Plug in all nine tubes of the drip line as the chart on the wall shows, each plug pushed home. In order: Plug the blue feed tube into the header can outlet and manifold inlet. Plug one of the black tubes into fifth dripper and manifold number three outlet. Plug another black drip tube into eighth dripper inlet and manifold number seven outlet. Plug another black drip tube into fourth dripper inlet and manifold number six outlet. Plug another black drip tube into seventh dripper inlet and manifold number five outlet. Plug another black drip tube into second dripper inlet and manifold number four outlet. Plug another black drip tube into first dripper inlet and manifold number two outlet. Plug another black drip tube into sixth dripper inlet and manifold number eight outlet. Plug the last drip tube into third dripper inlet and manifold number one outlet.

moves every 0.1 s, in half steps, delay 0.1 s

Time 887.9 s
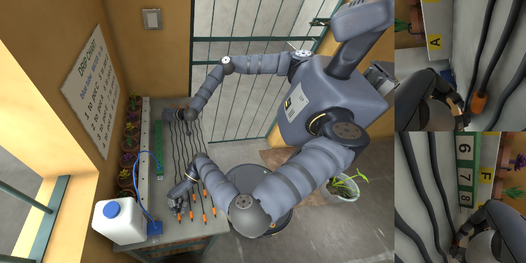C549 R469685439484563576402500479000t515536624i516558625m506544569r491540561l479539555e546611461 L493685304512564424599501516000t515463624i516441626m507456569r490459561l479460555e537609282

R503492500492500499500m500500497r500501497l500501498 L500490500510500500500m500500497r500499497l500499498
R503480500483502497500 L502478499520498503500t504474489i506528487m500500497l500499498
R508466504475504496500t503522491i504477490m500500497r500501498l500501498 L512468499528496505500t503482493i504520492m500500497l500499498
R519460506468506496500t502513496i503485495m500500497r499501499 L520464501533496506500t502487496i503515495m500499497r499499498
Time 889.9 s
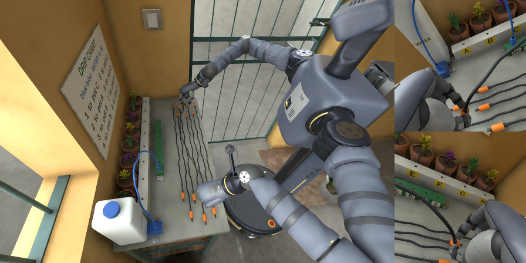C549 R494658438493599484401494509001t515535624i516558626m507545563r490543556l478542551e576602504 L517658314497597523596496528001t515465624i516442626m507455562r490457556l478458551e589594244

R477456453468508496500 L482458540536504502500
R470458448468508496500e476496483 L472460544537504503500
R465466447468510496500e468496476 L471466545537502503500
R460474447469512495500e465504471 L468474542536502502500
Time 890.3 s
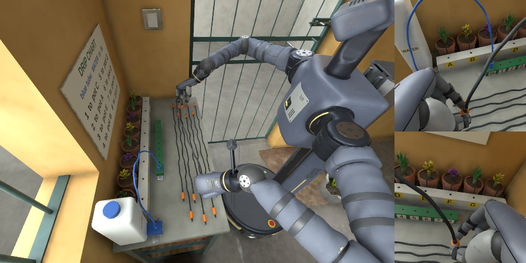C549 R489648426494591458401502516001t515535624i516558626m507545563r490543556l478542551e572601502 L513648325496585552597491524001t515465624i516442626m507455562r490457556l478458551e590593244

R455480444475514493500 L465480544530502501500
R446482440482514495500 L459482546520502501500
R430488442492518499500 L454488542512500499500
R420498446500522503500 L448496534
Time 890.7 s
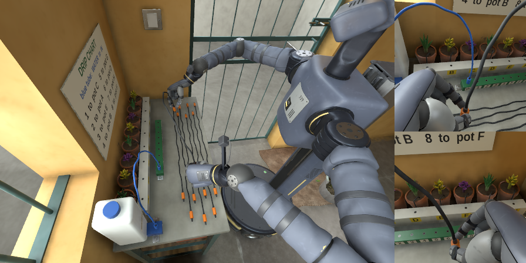C549 R479642413493582443404510525001t515535624i516558626m507545563r490543556l478542551e563603493 L505642335496572569597487520001t515465624i516442626m507455562r490457556l478458551e583594246

R416514454502524506500t503516495i502485495 L448500524501500494500e438496524
R416532461503522510500t504519493i503482493 L451500517500500490500
R423552471499516513500t504521492i504479491 L456498511501498492500t503485495i502515495
R430566481498508514500t503523490i504475489 L463500507501498494500
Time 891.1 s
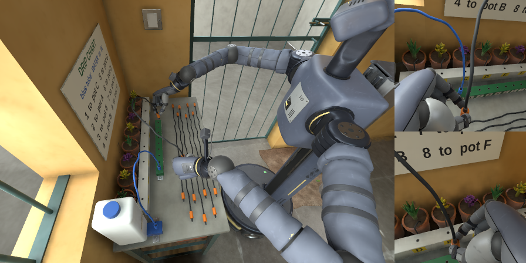C549 R461645403481581444409507540001t516536624i516559626m507545563r490543556l478542551e551605476 L494642341499571571596482519001t515465624i516442626m507455562r490457556l478458551e570594250

R441570486499504513500t503526489i499472486e481536442 L468500503
R452564487501502509500t508526488i496470484 L475498503
R467546491t512527488i503470485 L483498500
R480528497 L490500500
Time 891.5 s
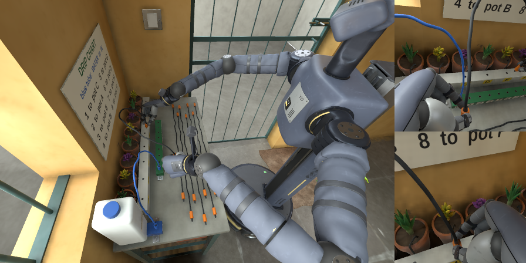C549 R447659399473579444410500544000t511537623i517558626m507545563r490543556l478542551e547613463 L487642342501570571596479520001t516465624i516441626m507455562r490457556l478458551e564594253

R491512501500500503500t511525489i504474488 L496500501
R498504501t506518493i503482493
Rt500513495i502487495
Rt497512496
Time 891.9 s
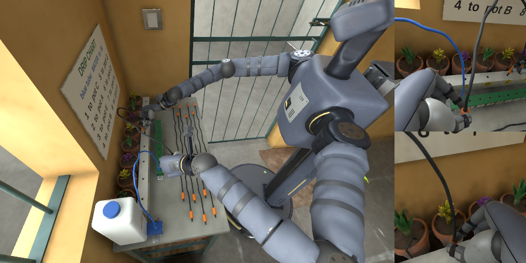C549 R444663398472578444410499543000t521536624i516558626m507545563r490543556l478542551e546615459 L485642343500570571596479520001t516465624i516441626m507455562r490457556l478458551e563594254

Ri502486495
hold
hold
hold
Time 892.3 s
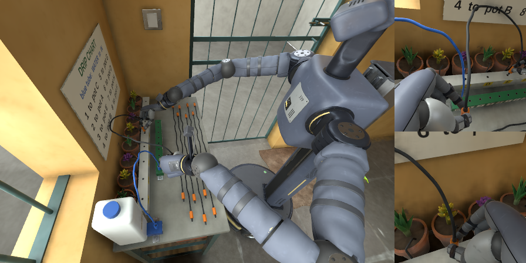C549 R444663398472578444410499544001t519536624i516559626m507545563r490543556l478542551e546615460 L485642342500570571596479520001t516464624i516441626m507455562r490457556l478458551e563594254

hold
Lt501486495
hold
Rt499513496
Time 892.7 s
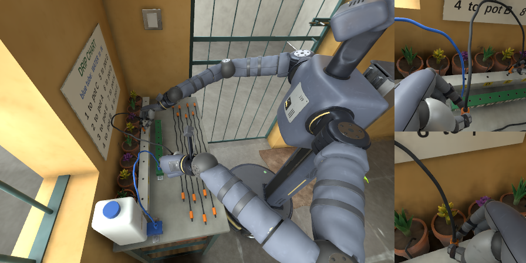C549 R444663398472578444410499544001t519535624i516559626m507545563r490543556l478542551e546615460 L485642342500570571596479520001t516464624i516441626m507455562r490457556l478458551e563594254

hold
hold
hold
hold
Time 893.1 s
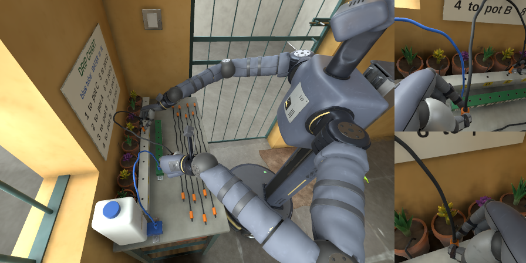C549 R444663398472578444410499544001t518535624i516559626m507545563r490543556l478542551e546615460 L485642342500570571596479520001t516464624i516441626m507455562r490457556l478458551e563594254

hold
Rt499513495i502485495
Lt500486495i503516494
hold
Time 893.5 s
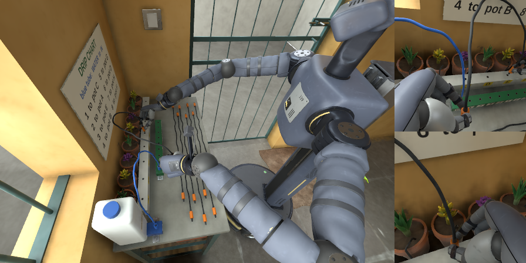C549 R444663398472578444410499544001t517535624i516559626m507545563r490543556l478542551e546615460 L485642342500570571596479520001t516464624i516441626m507455562r490457556l478458551e564594254

hold
hold
hold
hold
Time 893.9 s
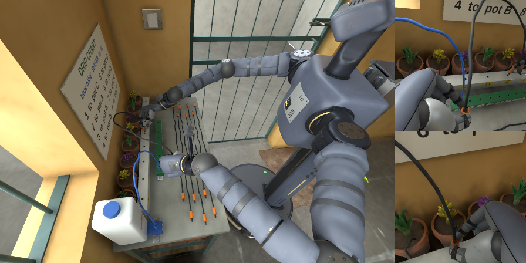C549 R444663398472578444410499544001t516535624i516559626m507545563r490543556l478542551e546615460 L485642342500570571596479520001t516465624i516442626m507455562r490457556l478458551e564594254

hold
hold
hold
R503508498507500510500
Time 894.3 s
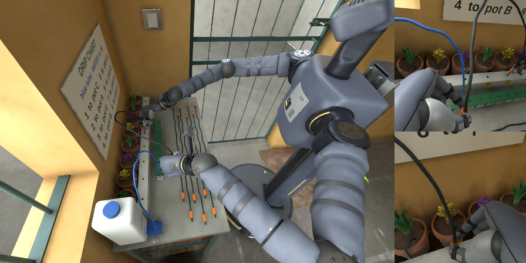C549 R444663398472578444410499544001t516535624i516559626m507545563r490543556l478542551e546615460 L485642342500570571596479520001t515465624i516442626m507455562r490457556l478458551e563594254

R507514495510500517500
R505512497505500514500t500515495i502484494
R498506501t500513496i502485495
R496506505
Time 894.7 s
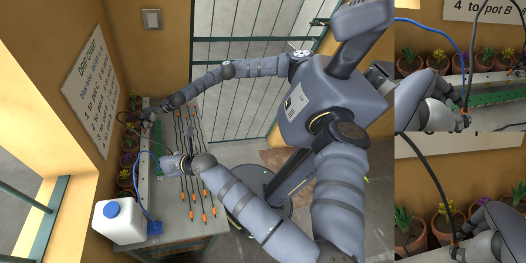C549 R445665398465578448411489543001t516535624i516558626m507545563r490543556l478542551e547618460 L485642342500570571596479520001t515465624i516442626m507455562r490457556l478458551e563594254

R496504505
R498506501
R500508500
hold
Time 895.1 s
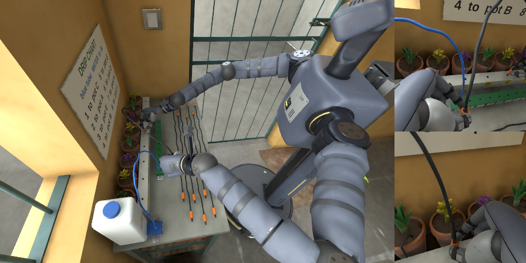C549 R444666398465578447410489543001t516535624i516558626m507545563r490543556l478542551e547619460 L486642342500570571596479520001t515465624i516442626m507455562r490457556l478458551e563594254

Rt501517494i503483493
Rt501520492i504480491
Rt501523491i504477490
Rt501527488i504473487
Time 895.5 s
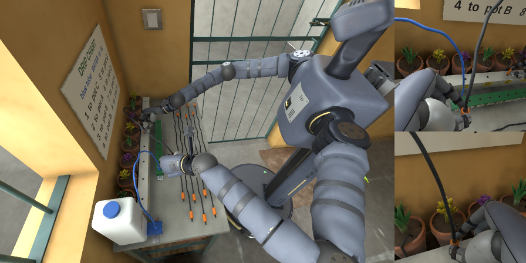C549 R444666398465578447410489543001t516535624i518558626m507545563r490543556l478542551e547619460 L486642342500570571596479520001t515465624i516442626m507455562r490457556l478458551e563594254

R500506503t502529487i503470485
R500510503
R500518503
R501524502
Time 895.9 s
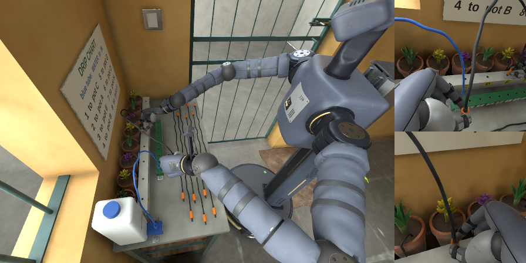C549 R444666398465577447411489543000t516536624i516558626m507545563r490543556l478542551e548619460 L486642342500570571596479520001t515465624i516442626m507455562r490457556l478458551e564594254

R501530502
R501534502
R501540502
R500544503e500510490
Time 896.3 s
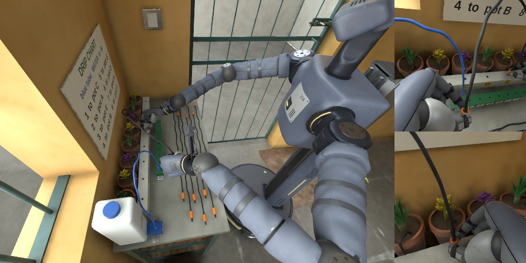C549 R444668399464577447411488543000t519537623i516558626m507545563r490543556l478542551e548621459 L486641342500570571596480520001t515465624i516442626m507455562r490457556l478458551e563594254

R500538500
R497510490t501521490
R497496490502500499500
R497482490t498497503i500500502m500499512r500497510l501498509
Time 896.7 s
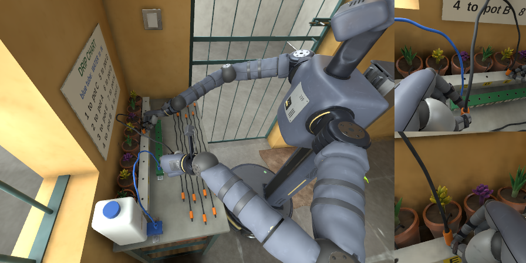C549 R445672400465578448411489544000t517543622i517552624m507545563r490543556l478542551e548622459 L486641343500570571596480520001t515465624i516442626m507455562r490457556l478458551e563595254

R497476490t498498503
R497476490t499500502i500498500
R500484490t502505498i501491497m500500502
Rt503507498m500500498r500501499l500500499
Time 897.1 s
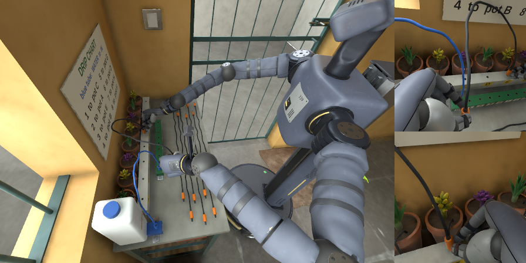C549 R444669400465578448411489544000t512540625i516553626m507544574r490540565l479539560e548620460 L485642343500570571596479520001t515465624i516442626m507455562r490457556l478458551e563595254

R500496493t503508498i502490497r500501498l500500498
Rt503507498m500500497l500500498
Rr500500498l500500498
Ri501491497
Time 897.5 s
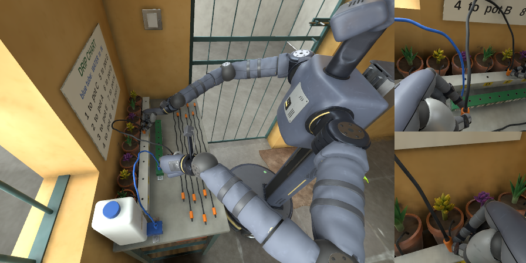C549 R444668399465578448411489544000t513541624i517552626m507544571r490541564l479539558e548620460 L485642343500570571596479520001t515465624i516442626m507455562r490457556l478458551e564594254

hold
hold
hold
hold
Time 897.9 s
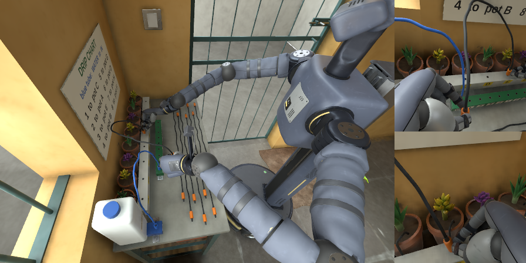C549 R444668399465578448411489544000t513541624i517551626m507544571r490541562l479539557e548620460 L485642343500570571596479520001t515465624i516442626m507455562r490457556l478458551e564594254

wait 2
R500502497t502506498i501493497
R502504499t502500499i500499499m500500501r500500501l500500501
R502502499t502493500i499508500m500500503r500500502l500500502
Rt502491500i498513500m500500503
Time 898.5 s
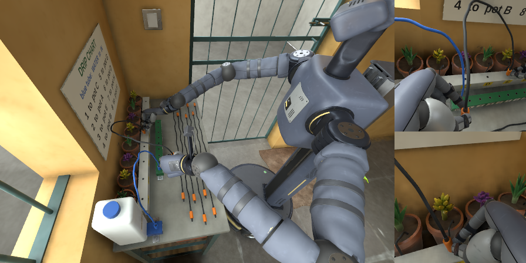C549 R444668400465578448411489544000t513540624i517550625m507544571r490541563l479539557e548620460 L486642343500570571596479520001t515465624i516442626m507455562r490457556l478458551e564594254

R500498497i498512499r500500502l500500502
R499494498499500498500i499508499r500500502
R496484498493500490500i500503500
R494476495487500482500i500500501
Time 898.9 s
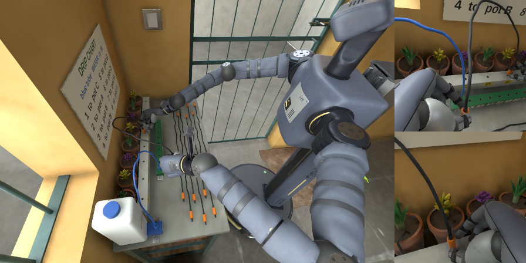C549 R444668399465578448411490544007t515531624i515563625m507544574r490540565l478539559e548619460 L485642342500570571596479520001t515465624i516442626m507455562r490457556l478458551e564594254

R497480495491500487500
hold
hold
hold
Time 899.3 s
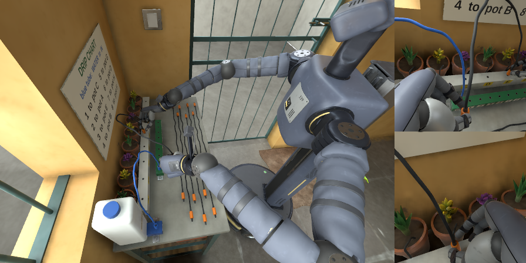C549 R444665398472577443410500544007t515531624i515563626m507544574r490541566l478539560e546616459 L485642342500570571596479520001t515465624i516442626m507455562r490457556l478458551e564594254

hold
hold
hold
hold
hold
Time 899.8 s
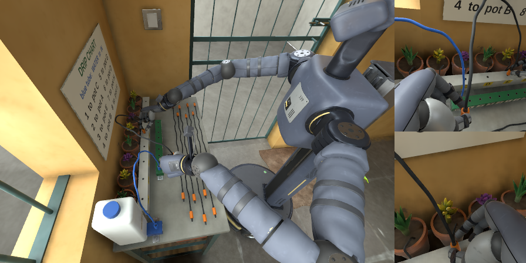C549 R444665398472577443410500544007t515531624i515563626m507544574r490541566l478539560e546616459 L485642342500570571596479520001t515465624i516442626m507455562r490457556l478458551e564594254

hold
Ri500498500
R498500497t500504500i501494500
R497500495
R498498494t500504500i501494500
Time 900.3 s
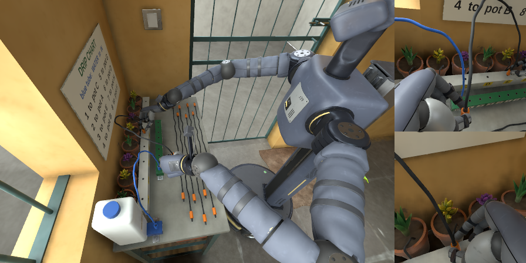C549 R444665398472577443410500544006t515532624i516561626m507544574r490541566l478539560e546616458 L485642342500570571596479520001t515465624i516442626m507455562r490457556l478458551e563594254

Rt500504500i500494500
Rt500504500i500499499
R501502502t500501500i500498499
R503504505t501510496i502486495m500500499r500500499l501500499
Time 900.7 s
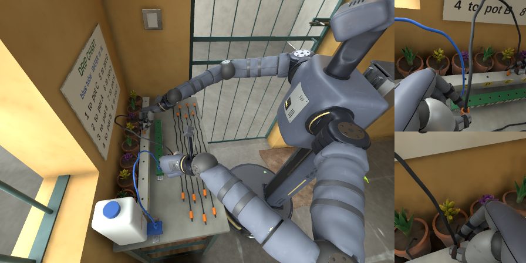C549 R443664397472577443410500544000t515536625i516556626m507544574r490541566l478539560e546616458 L486642342500570571596479520001t515465624i516442626m507455562r490457556l478458551e563594254

R505508507t502520492i504477491m500500497r500500497l501500497
R503514505t502518493i504479492
R502524503t502521492i504478490m500500497r500500497l501500497e500504497
R502532503t502524490i505476488m500500497r500500497
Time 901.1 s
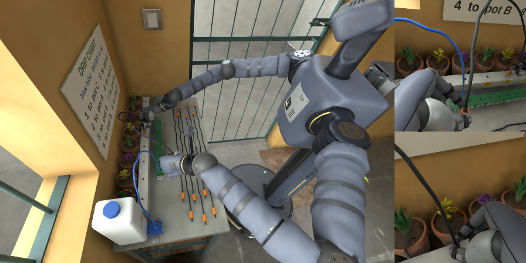C549 R444665398471577443410499544000t516536624i516552625m507544571r490540563l479539557e546616459 L486641342500570571596479520001t515465624i516442626m507455562r490457556l478458551e564594254

R502538503t502527488i505473486m500500497l500500498
R501546504t503530486i506471484m500500497r499500497l500500498
R501554504m500500497l500500498
R502552503m500500497r500501497l500501498
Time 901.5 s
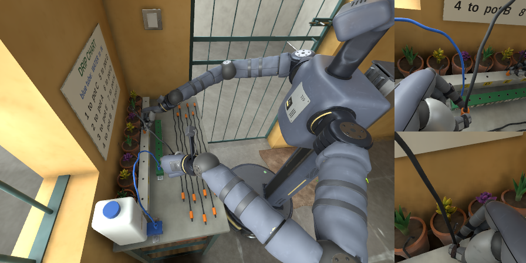C549 R444666398470576442410498544000t517536624i517552625m507544567r490540560l479540554e546617458 L486641342500570571596480520001t515465624i516442626m507455562r490457556l478458551e563594254

R503542500m500500497l500501498
R504526499
R504508499m500501498r500501498l500501499
R503498498
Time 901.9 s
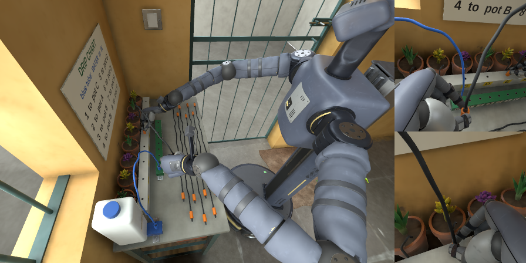C549 R444667399471576443410499544000t517537624i517552625m507544564r490541557l479541552e547617458 L486642342500570571596479520001t515465624i516442626m507455562r490457556l478458551e563594254

R503492498
R503492498i506470484r499501499l500501499
hold
hold
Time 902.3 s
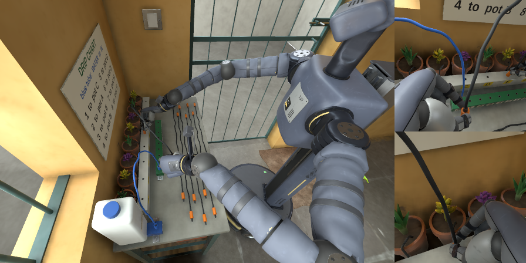C549 R444666398472577443410500544000t515537624i517553626m507545563r490542556l478542551e546617459 L485642342500570571596479520001t515465624i516442626m507455562r490457556l478458551e563595254

hold
R502498499t503527489i505473486m500500501r500500501l501499501 Lt502485495
R500502500t501514495i502487494m500499505r500499502
Rt500499500i499504499m500499509r500498506l501497505
R500498500t500493501i499510500m499501507r500498509l501498507 L500500503
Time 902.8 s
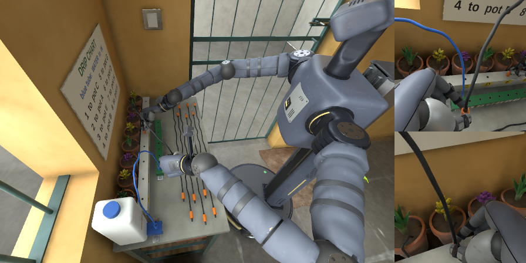C549 R444666398472577443410500544000t515537624i516553626m507544565r490542557l478541552e546617458 L485642342500570571596479520001t516465624i516442626m507455562r490457556l478458551e564594254

R503488505t500492501i499510500m500500502 L494502516498494497500
R506476513t500494500i499509500m500500502l500500503 L490502534495484493500
R511464522497494500500t500498500i500503500m500500502l500500502e505476535 L484504558495478489500
R514456530496488501500r500500501e508470546 L479504574494474485500
